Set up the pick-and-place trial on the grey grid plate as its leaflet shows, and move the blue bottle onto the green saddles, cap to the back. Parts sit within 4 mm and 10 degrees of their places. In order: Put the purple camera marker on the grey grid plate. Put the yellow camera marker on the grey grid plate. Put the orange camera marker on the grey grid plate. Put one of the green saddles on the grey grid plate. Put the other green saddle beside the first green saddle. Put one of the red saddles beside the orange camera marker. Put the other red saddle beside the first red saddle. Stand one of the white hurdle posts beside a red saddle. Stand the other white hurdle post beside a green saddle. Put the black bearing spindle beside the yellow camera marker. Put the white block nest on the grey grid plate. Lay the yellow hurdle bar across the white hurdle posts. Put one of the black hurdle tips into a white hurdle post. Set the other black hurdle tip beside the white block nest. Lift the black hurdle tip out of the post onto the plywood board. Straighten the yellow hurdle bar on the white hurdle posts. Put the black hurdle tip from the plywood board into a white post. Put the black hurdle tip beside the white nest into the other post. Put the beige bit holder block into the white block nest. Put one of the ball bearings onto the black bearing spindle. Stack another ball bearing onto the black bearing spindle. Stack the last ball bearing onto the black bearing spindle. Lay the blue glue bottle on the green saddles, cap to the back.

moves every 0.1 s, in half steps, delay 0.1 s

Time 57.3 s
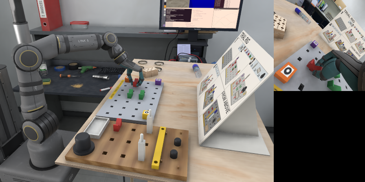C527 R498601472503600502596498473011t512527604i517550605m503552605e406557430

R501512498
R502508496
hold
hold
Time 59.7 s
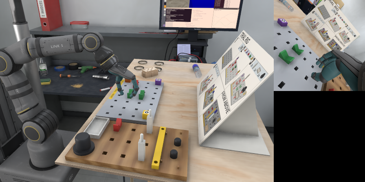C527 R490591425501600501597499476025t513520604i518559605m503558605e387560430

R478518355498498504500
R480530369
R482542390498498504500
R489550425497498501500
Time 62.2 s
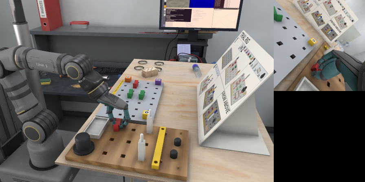C527 R485602397500600500597500478014t513525605i518550606m503551606e386561427

Rt500506499i499496499m500498499
R502496501t501512497i499493497m501497498
R502478501t502517494i499489496m501496497
R503456503
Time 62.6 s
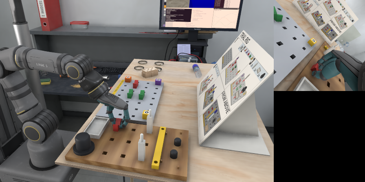C527 R485602397500600500597500478012t513525605i518550606m503550606e386561427

R509434524t501517495i499488496m500494498
R518424549m500494498
R528434582t501516495
R536454607
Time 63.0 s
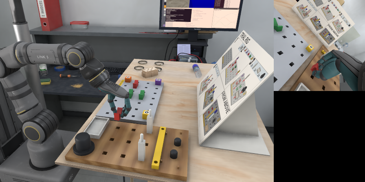C527 R486592401500600500597500478011t513526605i517549606m503550606e387560427

R543478623
R544492630
R545502633
R545506633
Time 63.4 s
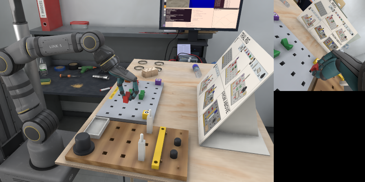C527 R493588420500600499597500477011t513526605i517549606m503550606e390559428

R545508633
R545510633
R543510632
R543510632
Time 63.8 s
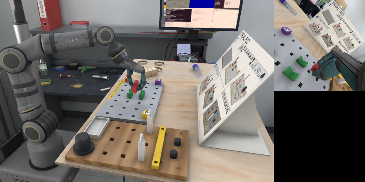C527 R500590441499600499597500477011t513526605i517549606m503550606e398558428

R543514632
R544516630
R540524620
R534532602
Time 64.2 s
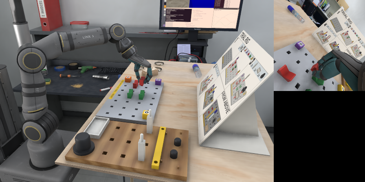C527 R507592462499600499597501477011t513526605i517549606m503550606e411557427

R523540569
R514540539
R506530516
hold
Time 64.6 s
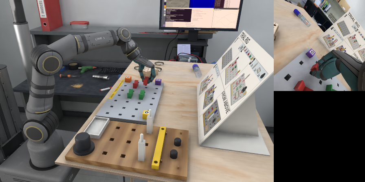C527 R511598473500600500597500477011t513526605i517549606m503550606e424558427

hold
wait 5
R499498497
hold
hold
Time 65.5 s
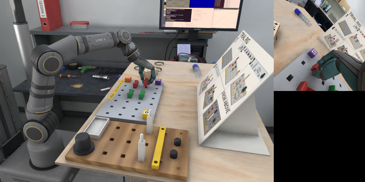C527 R511599473500600500597500478011t513526605i517549606m503550606e424559427

hold
R502500496
R502502496505502498500
R501504494508502497500
R501506494
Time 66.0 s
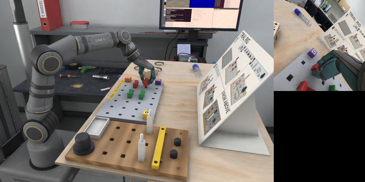C527 R511600473500600501597500477011t513526605i517549606m503550606e424558427

R500510496
R501512498503500499500
R501514498
R501514498
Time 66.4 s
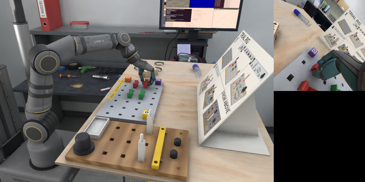C527 R511601473501600503597500477011t513526605i517549606m503550606e422558427

R502512496
hold
hold
R501502498
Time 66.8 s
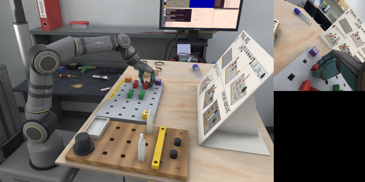C527 R511603473501600504597499477011t513526605i517549606m503550606e422558427

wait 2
R501500498t500512497i500491497m500496499
Rt500504499i500497499m500499499
Rt500499500i500501500m500501500
Rt500499500
Rt500498500i500502500m500502500
R501494498t500498500i500502500m500503500
R500472496t500495500i500507500m500506500
R501444487t500494500i500509500m500507500
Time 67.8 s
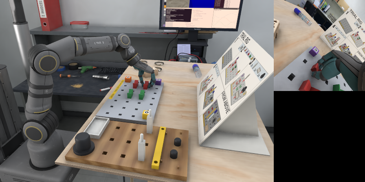C527 R511603473501600504597499477016t512523605i517552606m503552606e422558427

R501426457t500497500i500507500
R500418424498498499500i501503499
R500428389497498501500
R500444369
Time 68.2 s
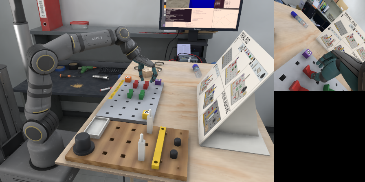C527 R511594468502600503597499477028t512519605i517559606m503559606e419558426

R501460357
R501472352
R500478350497498501500
R500480350
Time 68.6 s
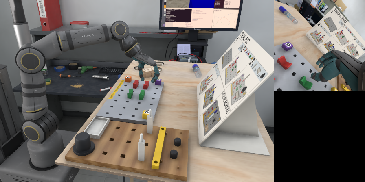C527 R511586447501600503598500478027t512519605i518559605m503559606e411557426

R500482350
R500482350
R501484348497500501500
R501488348
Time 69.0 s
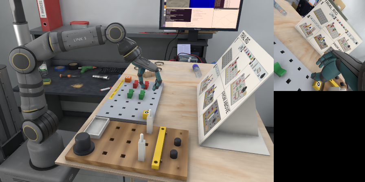C527 R510583424501600502598500479027t512519605i518559605m503559606e408557426

R500500350497498501500
R500512354
R500540380
R500560409
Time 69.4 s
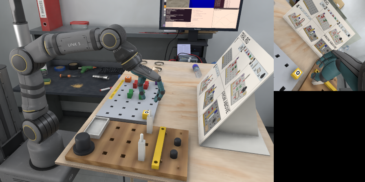C527 R510582401500600501598500480027t512519605i518559605m503559606e411557423

R502570446497500501500
R501562472
R500542489
R500522496500500500500
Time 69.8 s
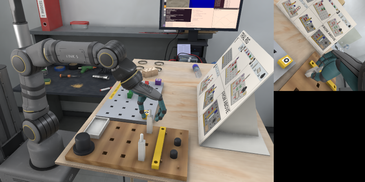C527 R510592389500600500598500480027t512519605i518559605m503559606e412557421

hold
hold
hold
hold
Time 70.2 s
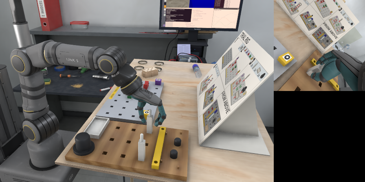C527 R510595389500600500598500480027t512519605i518559605m503559606e412557421

hold
hold
R502500501
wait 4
R500500500t501508499i500496500m500494499
R500502500
Rm500494500
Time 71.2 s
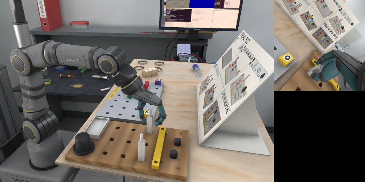C527 R510595389500600500598500480026t512520605i518559605m503558606e412557421

Rt500504500i500496500m500495500
Rt500503500i500496500m500496500
Rt499498500i500496500m500499500
Ri500495500
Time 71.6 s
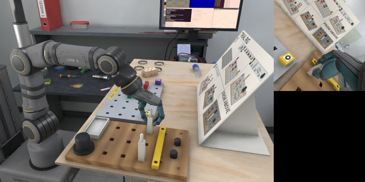C527 R510595389500600500598500480014t513526605i518554605m503552605e412557421

R501496498t500504499i500499500m500498500
R500478500t501512497i500497499m501496499
R501456503t502518495i499494497m501495498
R503434523i499492497
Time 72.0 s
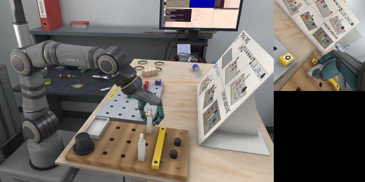C527 R510594389500600500598500480013t513526604i518552605m503551606e412557421

R506424551i499491497m500494497
R511436585500502500500m500493497
R515456611
R517478627
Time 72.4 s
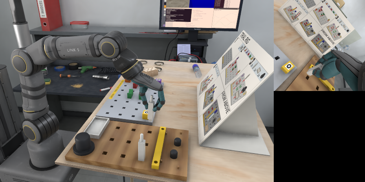C527 R511584396500600500598500480011t513528604i517552605m504551605e413557421

R518492634
R517500636
R519506637
R517510636
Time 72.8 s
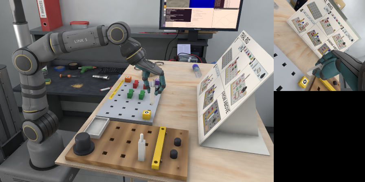C527 R514581416500600500598500479011t513528604i517552605m504551605e413557423

R517512636502502501500
R517514636
R518518634
R515526622
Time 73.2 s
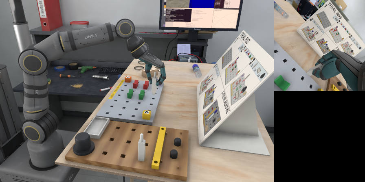C527 R517583438499600500598501478011t513528604i517552605m504551605e417557424

R515534602501500498500
R509540569
R505540539
R502530516
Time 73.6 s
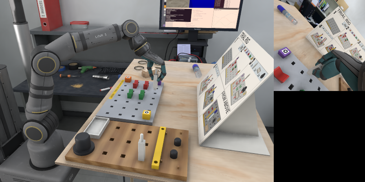C527 R519588455499600500598501478011t513528604i517552605m504551605e424558425

hold
hold
hold
hold
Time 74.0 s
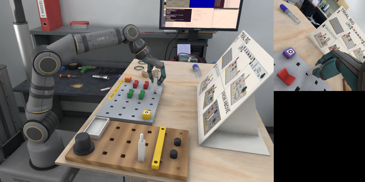C527 R519592457500600500598500478011t513528604i517552605m504551605e424558425

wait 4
R500498496
R500498496500502500500
hold
hold
R501500498
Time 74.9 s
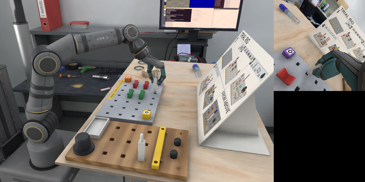C527 R519592457500600500597500477011t513528604i517552605m504551605e424558425

hold
R501500498498498499500
R498500499497496497500
R498502499498494495500
R498502499497492492500
R498504499
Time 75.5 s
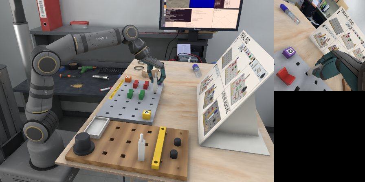C527 R519592457501600499598499479011t513528604i517552605m504551605e423558425

R499506497
R499510497
R501512498
R501514498
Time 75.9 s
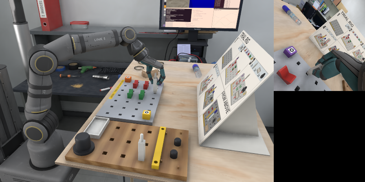C527 R519593457504600498598496481011t513528604i517552605m504551605e421558425

R501514498
R501512498
hold
hold
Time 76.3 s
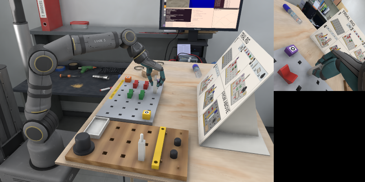C527 R519595457504600498598496481011t513528604i517552605m504551605e421558425

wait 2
Rt500507498i500496499m500497499
Rt500499500i500499500m500499500
R501498498i500501500m500501500
Rt500499500i500502500m500502500
